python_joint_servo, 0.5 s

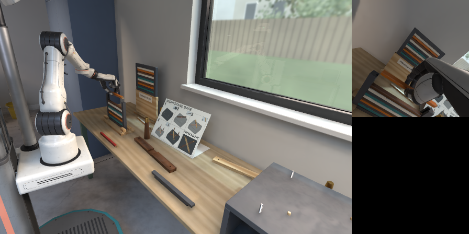R joints -67 19 100 -85 58 85, 477 536 1040, 33 3 -94, 93 14 33, 8, tips 22 53 176, 34 81 177, 10 82 177, -14 61 79, -31 60 72. Torso joints 499. Base. Camera 71 -948 1461, 52 77 -38, 84 -54 5
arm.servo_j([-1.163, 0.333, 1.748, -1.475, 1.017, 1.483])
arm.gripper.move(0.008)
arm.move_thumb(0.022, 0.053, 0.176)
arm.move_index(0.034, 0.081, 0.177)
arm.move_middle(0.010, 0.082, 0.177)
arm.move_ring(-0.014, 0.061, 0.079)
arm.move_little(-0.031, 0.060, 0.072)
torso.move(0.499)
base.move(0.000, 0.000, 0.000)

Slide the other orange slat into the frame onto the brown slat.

arm.servo_j([-1.158, 0.360, 1.733, -1.448, 1.015, 1.454])
arm.gripper.move(0.000)
arm.move_thumb(0.024, 0.077, 0.167)
arm.move_index(0.031, 0.068, 0.172)
arm.move_middle(0.008, 0.069, 0.171)
arm.move_ring(-0.015, 0.061, 0.079)
arm.move_little(-0.031, 0.059, 0.072)
